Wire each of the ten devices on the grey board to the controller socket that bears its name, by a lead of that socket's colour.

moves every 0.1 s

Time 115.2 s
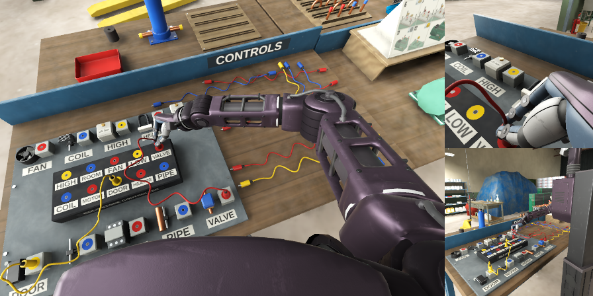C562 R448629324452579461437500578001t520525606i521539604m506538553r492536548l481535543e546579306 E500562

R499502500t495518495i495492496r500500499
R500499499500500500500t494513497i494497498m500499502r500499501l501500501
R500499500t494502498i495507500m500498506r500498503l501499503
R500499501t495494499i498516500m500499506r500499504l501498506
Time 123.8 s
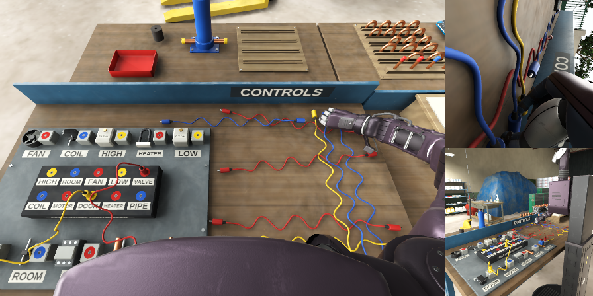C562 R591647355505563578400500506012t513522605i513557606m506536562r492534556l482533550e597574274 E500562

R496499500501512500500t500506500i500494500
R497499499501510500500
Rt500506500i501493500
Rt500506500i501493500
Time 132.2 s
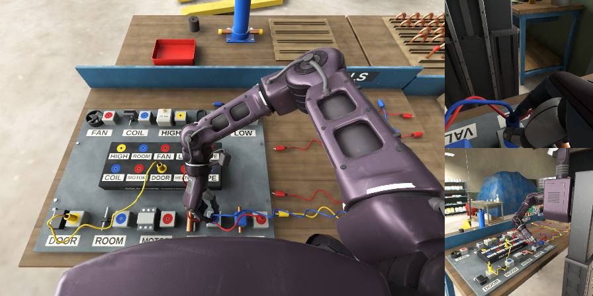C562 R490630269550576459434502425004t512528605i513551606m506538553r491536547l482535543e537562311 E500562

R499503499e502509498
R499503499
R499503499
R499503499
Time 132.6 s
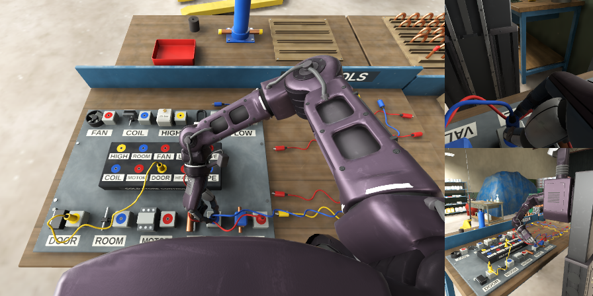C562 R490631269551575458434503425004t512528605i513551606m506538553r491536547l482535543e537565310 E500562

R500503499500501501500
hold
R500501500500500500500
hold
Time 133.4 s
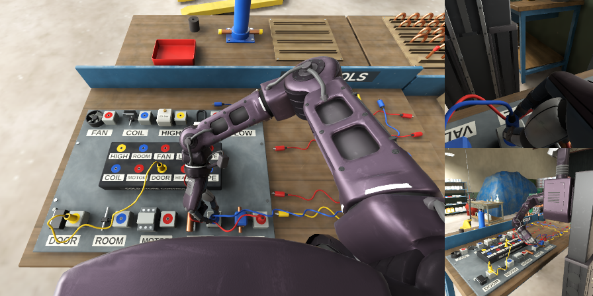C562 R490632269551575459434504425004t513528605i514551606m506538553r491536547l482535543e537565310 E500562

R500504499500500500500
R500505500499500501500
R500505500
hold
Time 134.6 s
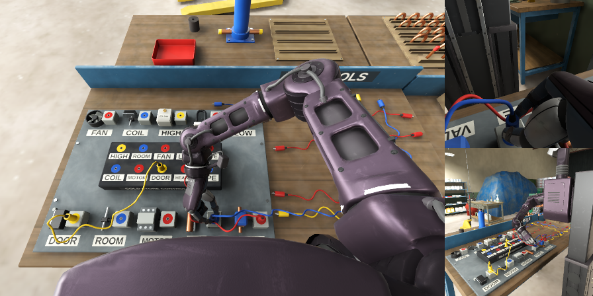C562 R490633269551575458434503425005t513526604i513552605m505536557r491535550l482534545e537566310 E500562

R494488505498501501500t499494500i500506500m500500504
R495490504t499497500i499503500r500500502l500500501
Rm500500502l500500501
hold
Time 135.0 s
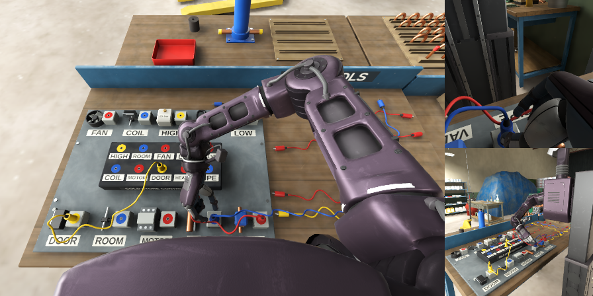C562 R488629270549575456433501426013t512521604i512557605m505536562r491534554l481534548e537565311 E500562

Ri500499500r500500502l501500501
Rl501500501
hold
R500500497500499500500r500499501l500500501
R503500494500499501500
R504500494t500505500i500495500l500499501
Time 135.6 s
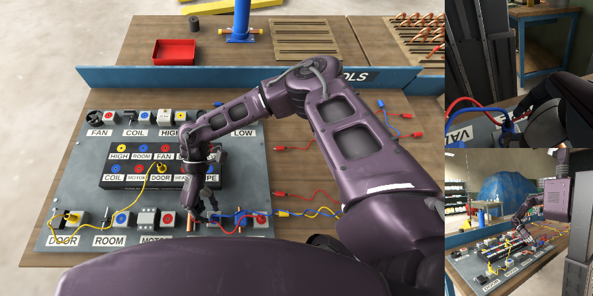C562 R489629269549575456434500425012t512521604i513557605m505536562r492534556l482534549e538565310 E500562

hold
Rt500505500i500494500
Rt500505500i501494500
R499500499t500504500i501494500
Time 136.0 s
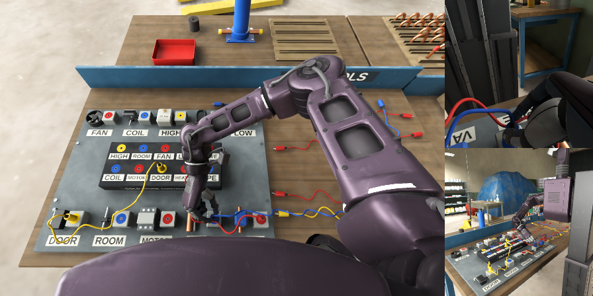C562 R490629269549575456434500425004t512527605i513550606m505536562r492533556l482533550e538565311 E500562

Rt500504500i501494500
Rt500505500i501494500
Rt500503499i500496499r500500499
Rt501506498i501493497m500500498r500500498l501500499
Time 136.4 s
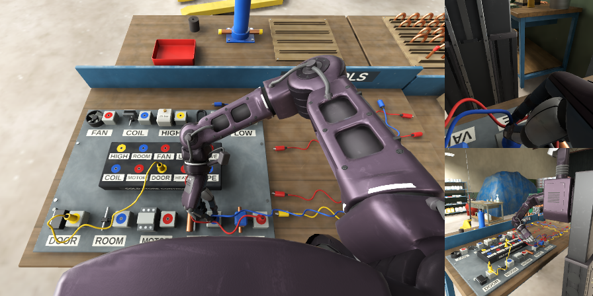C562 R490629269549575456434500425000t513529605i514546606m505536562r492533556l482533550e538564311 E500562

Ri501495497m500500497r500500497l501500498
R500501499t500509498i501494498
R501502499m500500497r500500497l500500498
R501502498
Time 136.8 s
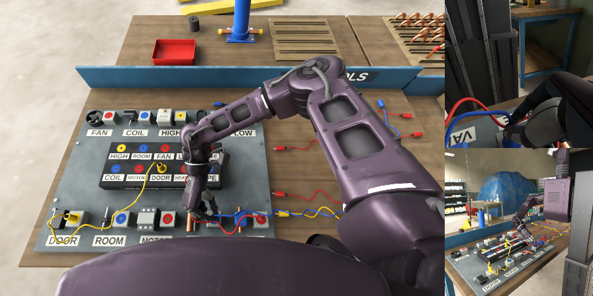C562 R490629268549575456434500425000t513529605i514545606m505537559r492533553l482533548e539565310 E500562

Rt500509498i501492498m500500498l500501498
R500502499t500510497i501491497m500500498r500501498
Rt500511497i502489496m500500498
Rt500511496i502488496m500500497r500501498l500501498
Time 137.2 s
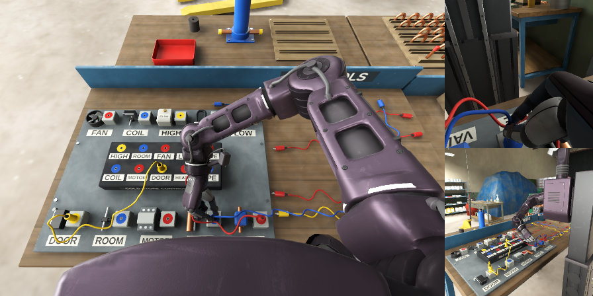C562 R490630268549575456434500425000t513530605i514545606m505537557r492534551l482534546e539565311 E500562

R500503500t500513495i502487495r500501498
R499506500m500500498
R499508500t500514496m500501498r500501498l500501498
R500509501
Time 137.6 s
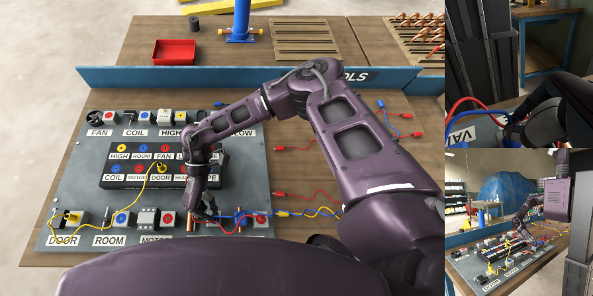C562 R490631268549575456434500425000t514530605i514544606m505537554r492535549l482535544e538566310 E500562

R500508501
hold
hold
R500502500500500500500t499514495r500501499
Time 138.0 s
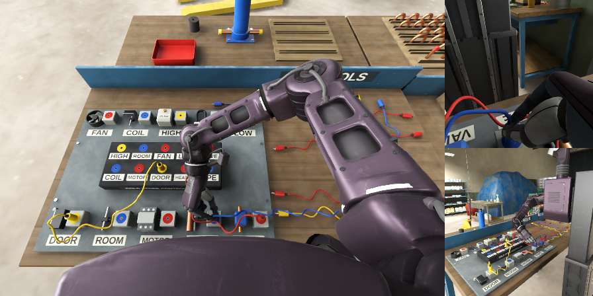C562 R490631269549575456434500425000t515529605i514544606m505538553r492535548l482535543e538566311 E500562

R500497499t499509497i501494498m500500502r500500501l500500501
R499497499t499498499i500506500m500499506r500498503l501498504
R498497499t499491499i499514499m500500507r500499505l501497505
R494490503t500490499i499515499m500499504r500499504l501498505
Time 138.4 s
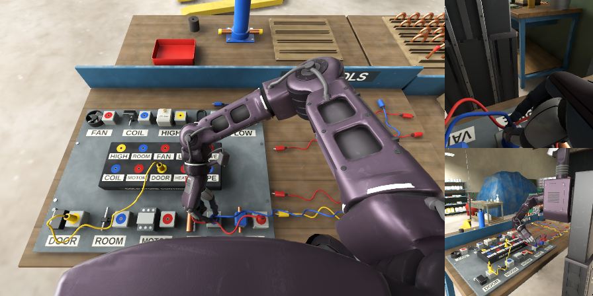C562 R489629268549575456434499425006t513525604i513552605m505537559r492534551l482533547e538565310 E500562

R489480507t500491500m500500502
R484468506t500496500i499505500m500500502r500500502l500500502
R481460502
R477457495i500499500m500500502r500500502l500500501
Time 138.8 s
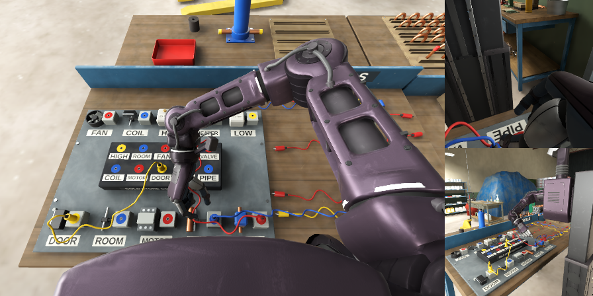C562 R483616271549575456434500425017t513519604i512560605m505537561r492534554l482533549e535558312 E500562

R474462489l500500501
R477472488m500500501r500500502
R483482491e487498499
R491491496e494504499
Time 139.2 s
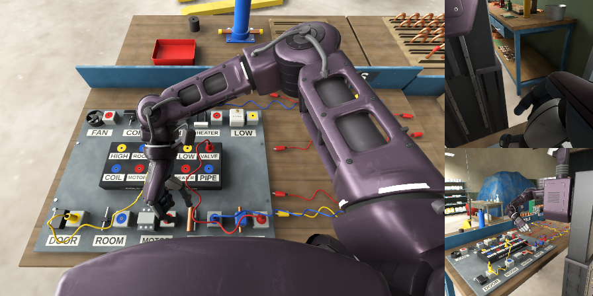C562 R475605267550575456434500425016t513519604i513559605m505537562r492534555l482533550e529552312 E500562

hold
hold
hold
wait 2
B498502498
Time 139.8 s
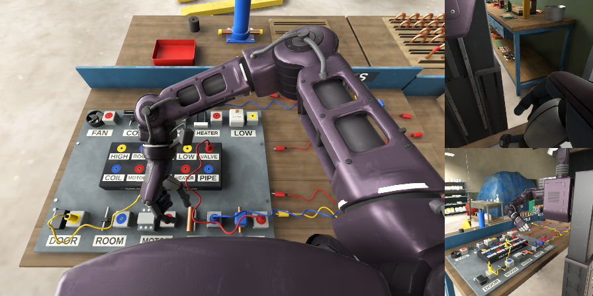C562 R474605267549575456434500425016t513519604i513559605m505537562r492534556l482533550e528553312 E500562

B492508492
R499500498 B484517483
B476527474
B469535467
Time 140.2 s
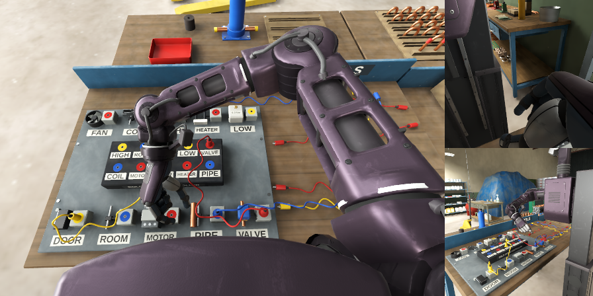C562 R474605266549575456434499425016t513519604i513559605m505537562r492534556l482533550e527553311 E500562

B463542461
B459547456
B457551452
B456551451
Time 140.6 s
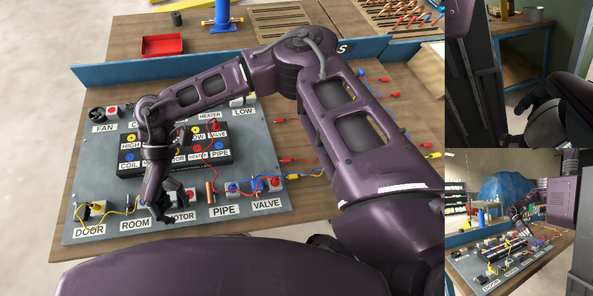C562 R474605267549575456434499425016t513519604i513559605m505537562r492534556l482533550e528553312 E500562

B457551452
B459548455
B463543460
B468536465
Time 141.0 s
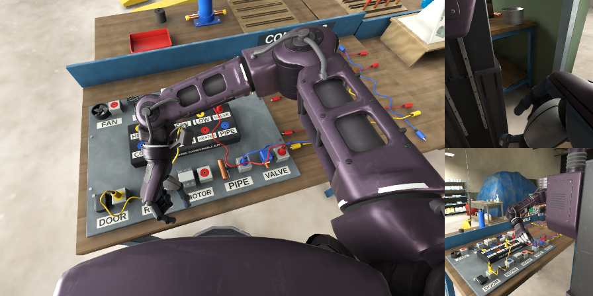C562 R474605267549575456434500425016t513519604i513559605m505537562r492534556l482533550e529553313 E500562

B475528473
B482520481
B490511490
hold
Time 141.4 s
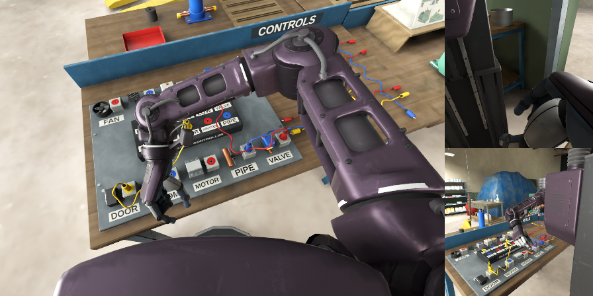C562 R474605267549575456434500425016t513519604i513559605m505537562r492534556l482533550e529553313 E500562

hold
hold
hold
hold
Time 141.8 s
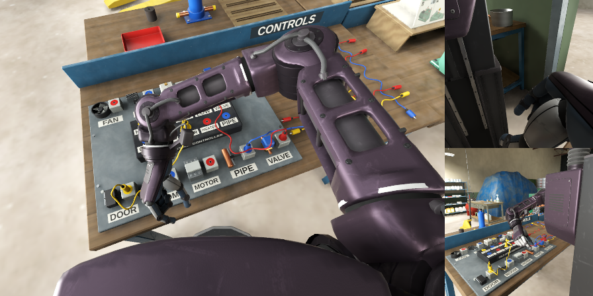C562 R474605267549575456434499425016t513519604i513559605m505537562r492534556l482533550e528553312 E500562

hold
hold
hold
R507500505
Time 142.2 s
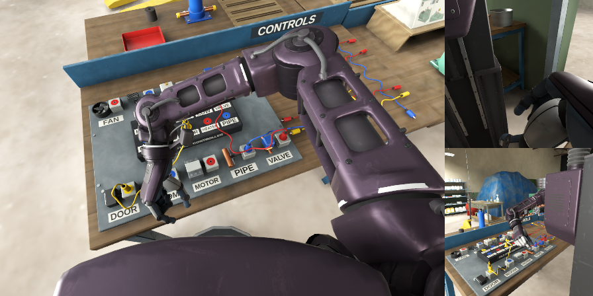C562 R474605267549575456434499425016t513519604i513559605m505537562r492534556l482533550e528553312 E500562

R515499510500501501500
R526498517499505505500
R535498523498509510500
R543498528497515516500
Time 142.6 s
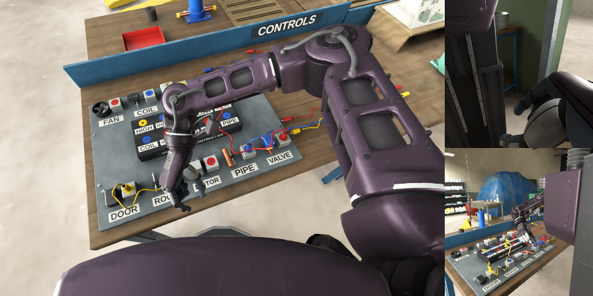C562 R484605273540578452429493430016t513519604i513559605m505537562r492534556l482533550e544553312 E500562

R547498531498519519500
R549498532500523521500
R547498529502525521500
R544499527505527520500
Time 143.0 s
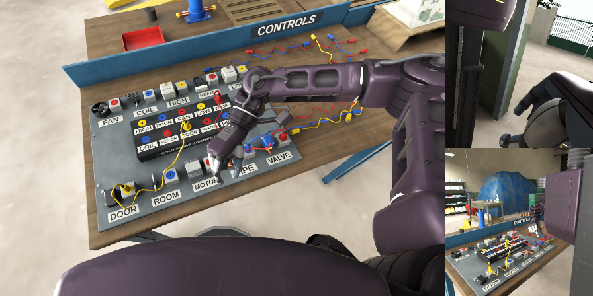C562 R502604286499584445416470455016t513519604i513559605m505537562r492534556l482533550e579557299 E500562

R542499525507528518500
R540500523509529516500
R538500522510529514500
R537500521512530511500
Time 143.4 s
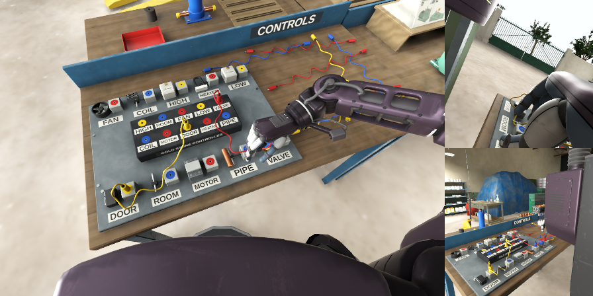C562 R518604297460584465413452485016t513519604i513559605m505537562r492534556l482533550e601559276 E500562

R536500520513531508500
R534500519514531504500
R532500519514531501500
R531500519514531498500
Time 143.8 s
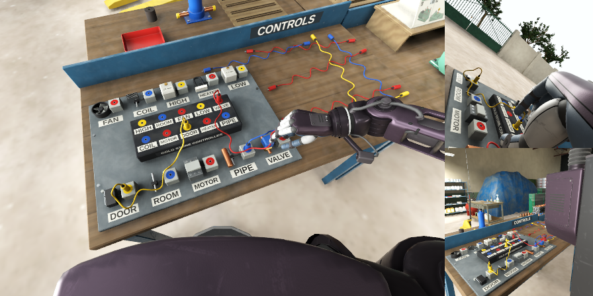C562 R532604307446584504417446513016t513519604i513559605m505537562r492534556l482533550e610556255 E500562

R531500520514531495500
R529500520513531492500
R529501521512531490500
R529503521510531487500
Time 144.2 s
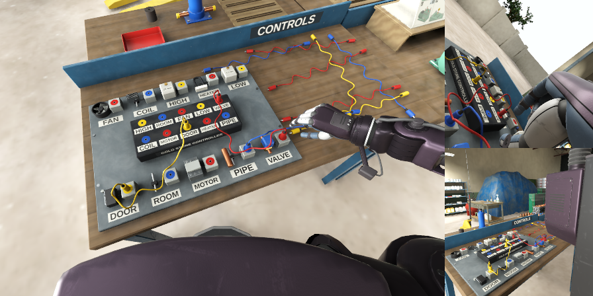C562 R546604316465584540424449540016t513519604i513559605m505537562r492534556l482533550e613551241 E500562

R529504522508530484500
R529505524506529483500
R530505526504529481500
R531508527501529479500
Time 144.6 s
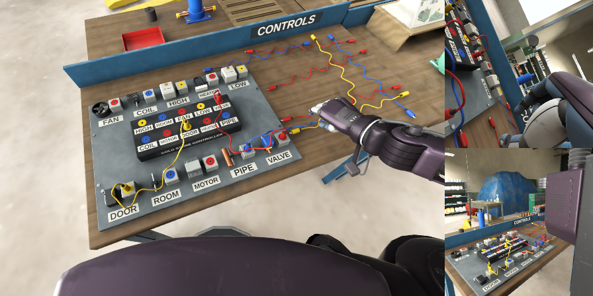C562 R561606326506584554435462566016t513519604i513559605m505537562r492534556l482533550e613551241 E500562

R532510528498527479500
R534512531496527478500
R536514533494526478500
R536515533492523480500
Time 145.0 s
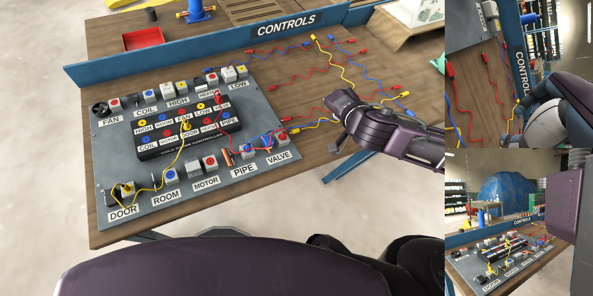C562 R577611337550578538457484589016t513519604i513559605m505537562r492534556l482533550e610557255 E500562

R534514531492519483500
R530512526494513488500
R524510522496508493500
R517506515
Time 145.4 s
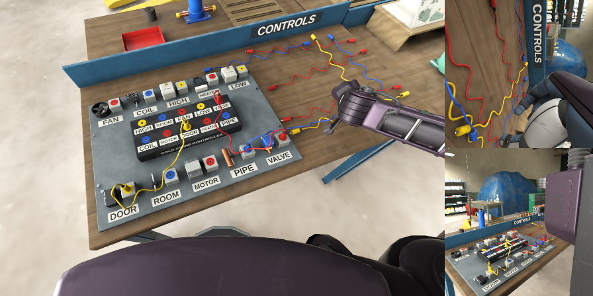C562 R591617347569570519474500597016t513519604i513559605m505537562r492534556l482533550e605562265 E500562

R510503509500501499500
R504501504
hold
hold
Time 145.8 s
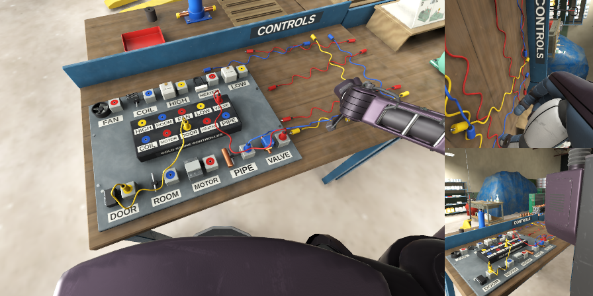C562 R594618349569570518475500597016t513519604i513559605m505537562r492534556l482533550e605563267 E500562

hold
R507505504
R515511509500501502500
R523517513499501504500
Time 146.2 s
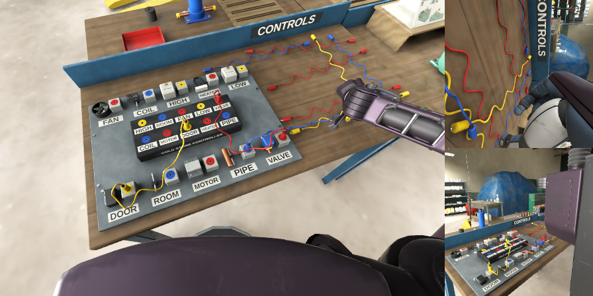C562 R598621352568571517476500597016t513519604i513559605m505537562r492534556l482533550e605563267 E500562

R527520516499501505500
R530522518499501506500
R530523518499502506500
R527525515499502506500
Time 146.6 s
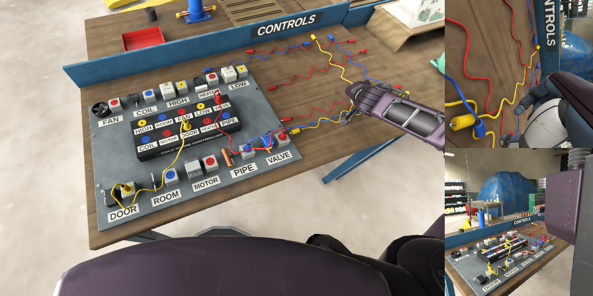C562 R611631359563577514478500598016t513519604i513559605m505537562r492534556l482533550e602566270 E500562

R522527511499501505500
R514528507499501504500
R507526503500501503500
R503522500
